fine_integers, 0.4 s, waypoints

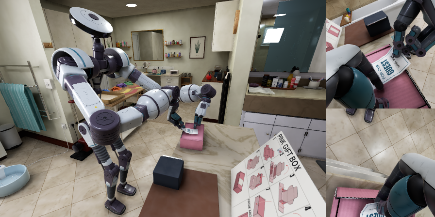R 632 19 100, 69 -4 -73, -66 38 -64, 0, tips 16 51 152, 26 62 154, 9 54 80. L 710 99 89, -20 -1 -98, -8 100 1, 7, tips 22 -39 153, 23 -79 154, 8 -54 92. Base. Camera 835 -812 585, -34 86 -38, 93 36 -3
63234,1942,9995,-13624,20608,-5830,0,1646,5118,15161,2556,6163,15419,881,5439,7983,71030,9863,8872,1138,-29355,-22,730,2167,-3889,15256,2328,-7930,15425,829,-5389,9225,0,0,0

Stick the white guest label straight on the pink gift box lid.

63328,1953,9984,-13639,20596,-5826,0,2964,7717,14064,3042,3712,14235,883,5589,7923,71149,9938,8772,1138,-29355,-22,2125,2067,-2666,15437,2273,-8213,15479,803,-5413,9274,-9,-13,-5
